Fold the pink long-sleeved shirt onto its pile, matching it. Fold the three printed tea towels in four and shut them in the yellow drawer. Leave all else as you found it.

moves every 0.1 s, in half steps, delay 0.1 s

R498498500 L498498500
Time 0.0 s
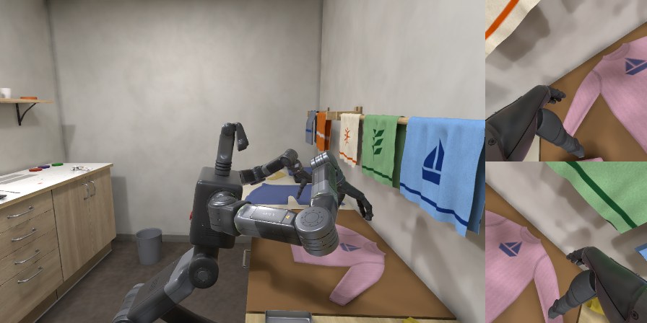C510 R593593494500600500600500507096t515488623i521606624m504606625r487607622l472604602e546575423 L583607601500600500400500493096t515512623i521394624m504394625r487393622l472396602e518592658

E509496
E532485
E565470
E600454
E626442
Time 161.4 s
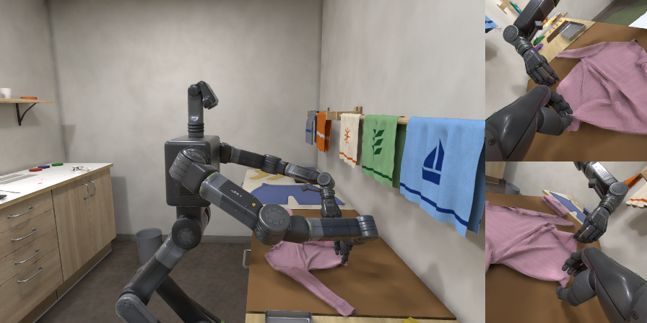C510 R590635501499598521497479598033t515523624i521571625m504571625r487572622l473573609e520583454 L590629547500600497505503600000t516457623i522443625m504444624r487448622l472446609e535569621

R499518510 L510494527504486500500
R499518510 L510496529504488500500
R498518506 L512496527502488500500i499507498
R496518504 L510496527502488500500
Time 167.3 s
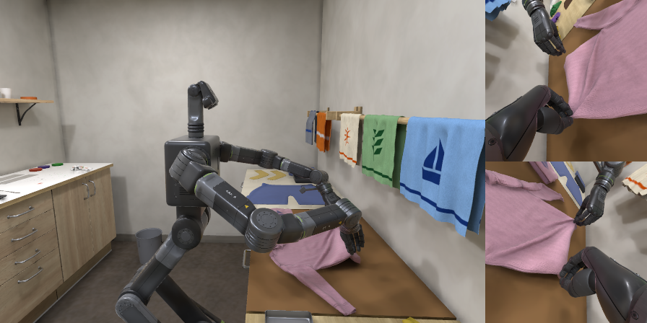C510 R599628498528596498524495597000t515541624i521555625m504554625r487550621l473552609e513582441 L604627561526596506478500597000t515460625i521445626m504445626r487452621l472450609e532564632

R521500491491516490500 L514504503503496488500
R520502493491514490500l500505500 L512504503503498490500
R516500493494510492500 L510504503502498492500
R510500497496508494500 L506502502502498494500
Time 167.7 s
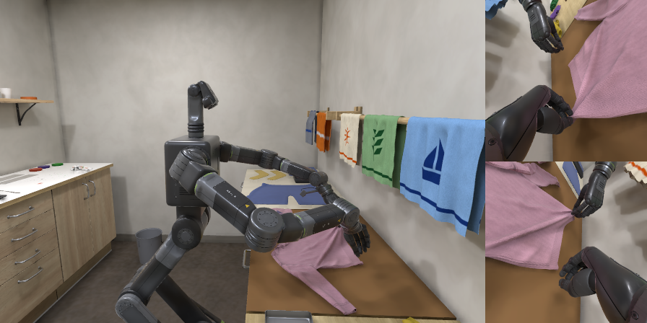C510 R603628496533594489533499594002t515539624i521556626m504555625r487555621l473557609e513581442 L608628561534594509475500597000t515460625i521445626m504445626r487452621l472450609e532564632

R506498498 L502500502
L500498500500500498500
R498498500
hold
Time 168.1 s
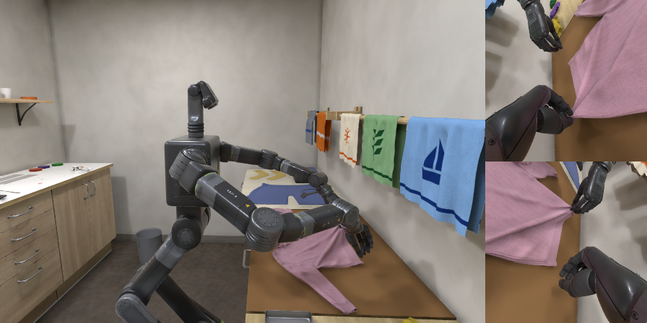C510 R605628495535593486537500593002t515538625i521556626m504555625r487555621l473558609e514581442 L609628562536593510475500597000t515460625i521445626m504445626r487452621l472450609e532564632

hold
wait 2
R494494496502500502500t500498500i500501500m500501500r500502500l500501500 L498504502
R490492493502502506500i500502500m500502500r500503500l500502500 L498510506e502500498
R485486487504506508500t500497500i500503500m500504500r500504500l500503500 L498518508
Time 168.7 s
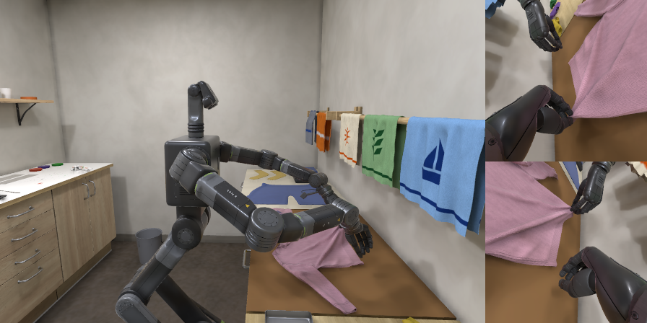C510 R605628495534593487537499593003t515538624i521556626m504556625r487556621l472558609e513581442 L609629562536593509475500597000t515460625i521445626m504445626r487452621l472450609e532565632

R483482483505506510500m500502500r500502500 L501522510
R481480481505506512500t500496500i500504500m500504500r500504500l500504500 L501526512
R481482481505506512500t500498500i500502500m500502500r500502500l500502500 L499526510
R481484481505508512500t500495500i500505500m500505500r500505500l500505500e495484484 L497524510500500502500
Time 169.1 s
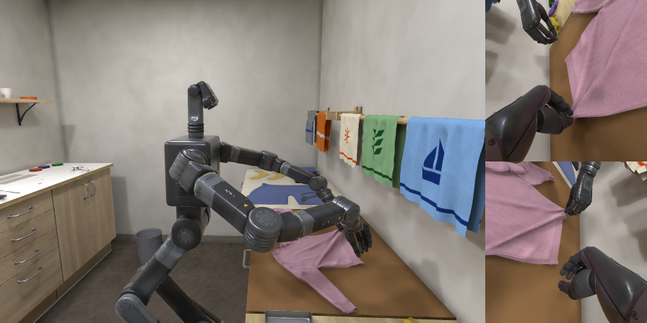C510 R601625492528595489540499591011t515534624i521560626m504560625r487561621l472562609e512580439 L610634564536593509475500597000t515460625i521445626m504445626r487452621l472450609e532566632

R481482481505508512500t500498500i500502500m500502500r500501500l500502500 L494526508
R481482483505508512500t501494500i500505500m500505500r500505500l500505500 L492524508498500502500
R481482483505506512500t501498500i500501500m500502500r500502500l500501500 L488524507498500504500
R485484485505506510500t500495500i500504500m500504500r500505500l500504500 L489520509
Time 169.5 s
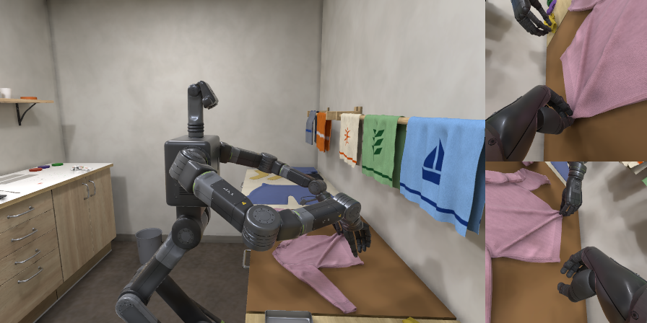C510 R598623488520598490545500589020t515530625i521564626m504564625r487565621l472567610e511578436 L609639565535593509475500597000t515460625i521445626m504445625r487452621l472450609e531569631

R487488489504504508500t500497500 L490514505
R492492492 L492508502
hold
L496500502500502502500
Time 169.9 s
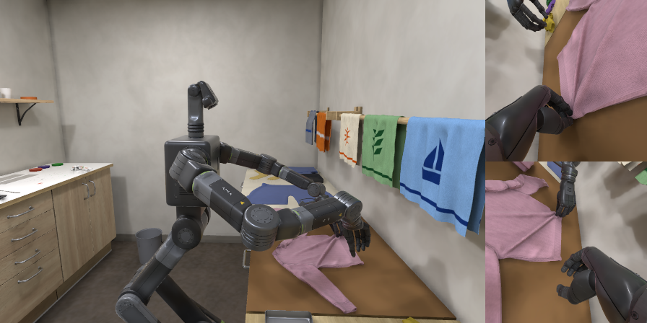C510 R596621486515599492547500588026t515526624i521567626m504567625r487568621l472569609e510576434 L607642566534594509475500597000t514460625i521446625m504445625r487452621l472450609e530571632

L498498502
L498498500500500500500
L498498500
Lt501499500i500502500r500499500l500499500
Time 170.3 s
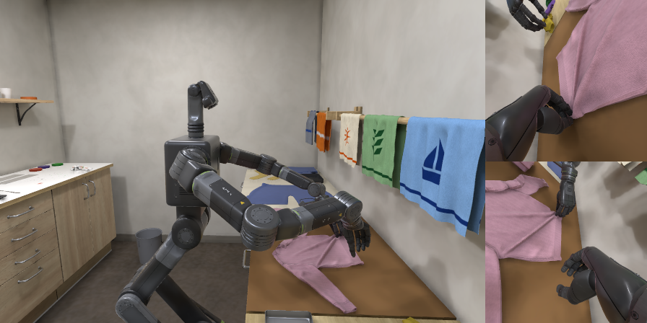C510 R596621486515599492547500588026t515526624i521567626m504567625r487568621l472570609e510576434 L607642566533594509475500597000t514460625i521446625m504445625r487452621l472450609e530571632

R494496498500502500500 Lt501501500i500499500m500499500r500496500l500495500
R492496496500504500500t500499500i500501500m500501500l500501500 Lt501504500i500496500m500497500r500492500l499491500
R490496495500504502500 L500496500t500506500i500495500m500495500r500489500l500492500
R490494493502504502500m500501500r500501500l500501500 Lt500504500m500497500r500493500l500493500
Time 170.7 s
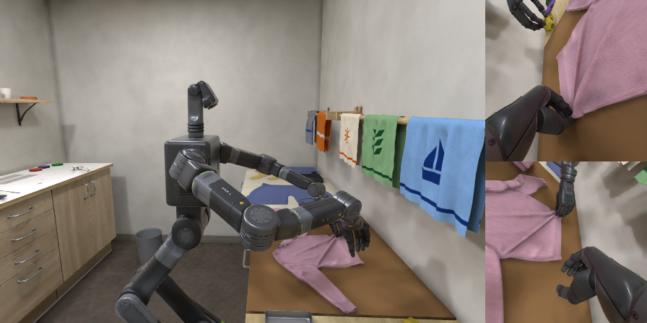C510 R595621486515599492549500587027t515526624i521568626m504568625r487568621l472570609e509576434 L607642566533594509475500597003t515462625i521444625m504443625r487446621l472444609e530571632

R487492491502506502500 Lt500506500i500495500m500495500r500493500l500493500
R485492489502508502500t500499500i499501500m500501500l500501500 L498496502t500504500m500497500l500495500
R483492489502508502500 Lt500505500i500495500m500495500r500495500l500494500
R483492489502508504500t500498500i500501500m500502500r500501500l500502500 L498492502500500502500i500497500m500497500l500497500
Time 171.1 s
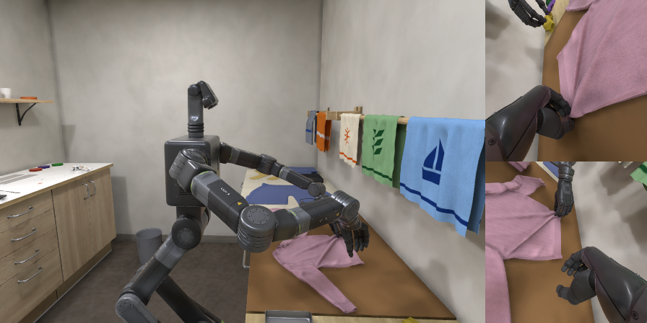C510 R593620484513599493552499585028t515525624i521569626m504569625r487569621l472571609e507576432 L608642566533594509475500597015t515468625i521438625m504438625r487438621l472436609e530571632

R481492489502508504500t500499500 L498488502498498504500t500504500i500496500m500495500r500496500l500496500
R481492489502508504500t500499500i500501500r500502500 L498482502498496506500m500497500r500497500l500497500
R481492489502506502500t500499500 L496478504498494506500t500505500i500495500m500495500r500495500l500495500
R483492487502508502500i500502500m500501500l500501500 L496472504498494506500m500497500r500497500
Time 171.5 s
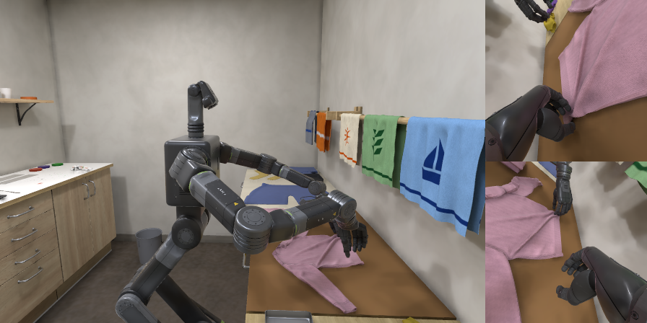C510 R590619482511599494556499583031t515524624i521570626m504570625r487571621l472572609e505576429 L607640566530595509473500596023t515472625i521434625m504433625r487433621l472431609e530570632

R483492487502508504500t500499500 L494470506498494506500t500505500i500495500m500496500r500496500l500496500
R483492489502508504500t500498500r500501500l500502500 L494468504496494506500
R483492489502508504500 L494468504496494506500t500505500i500496500m500496500r500495500l500496500
R483492489502508502500i500501500m500501500 L492468504498492508500
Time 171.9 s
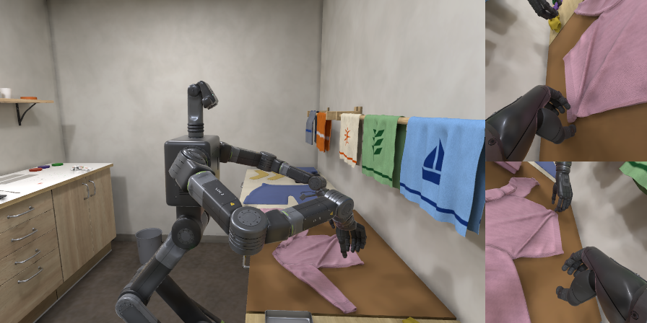C510 R587618479508600495561499580034t515523624i521571626m504571625r487572621l472574609e502575426 L607634567526596508470500595033t515477625i521429625m504429625r487429621l472427609e530567634

R483490487502508502500 L490470507499488510500t500504500i500496500m500496500r500496500l500496500e504474508
R481490489502506502500t500499500i500501500m500502500r500501500l500501500 L486472507499484510500t500503500m500497500r500497500l500497500
R481492489502506504500 L482474507499482510500t500504500i500497500m500496500r500497500l500496500
R481492489502508504500t500498500i500501500r500502500l500501500 L478474507499480512500i500497500m500497500r500497500
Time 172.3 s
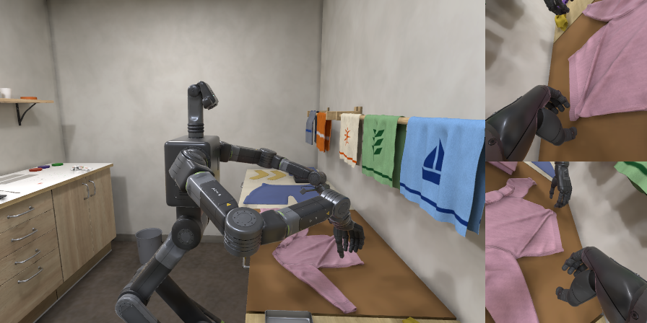C510 R584616477507600496564499577036t514522624i521572626m504573625r487573621l472575609e499575423 L605629568520598509462499592042t514482625i521424626m504425625r487424621l472422609e531563636

R483492487502508504500 L472474508499480512500t501503500i500497500m500497500r500497500l501497500
R483492487502508504500i500502500m500501500l500501500 L469472510499480512500t501503500i500496500m500497500r500497500l501497500
R483492487502508504500 L462472508501482512500t500503500m500497500r500497500l500497500
R481492489502508502500t501499500r500501500l500502500 L461472510501482512500t500504500i500497500m500496500r500496500l500496500
